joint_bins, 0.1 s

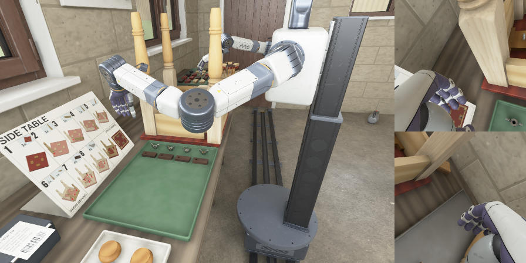R joints 63 67 -54 115 65 -67 11, 555 -298 972, 14 -16 -98, 86 50 4, 74, tips 15 2 124, 21 91 126, 4 91 125, -12 91 121, -27 92 108. L joints 60 56 -41 75 87 -81 -20, 606 384 952, -16 -9 -98, -83 55 9, 32, tips 15 -23 124, 21 -70 125, 4 -70 125, -12 -71 121, -28 -73 109. Torso joints 645. Base. Camera 16 981 1284, 39 -79 -47, -90 -43 -3

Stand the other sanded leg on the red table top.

128 126 128 125 124 124 140 196 128 128 128 128 128 128 128 128 128 128 128 128 128 128 128 128 128 128 128 128 128 128 85 128 128 128 128 128 128 128 128 128 128 128 128 128 128 128 128 128 128 128
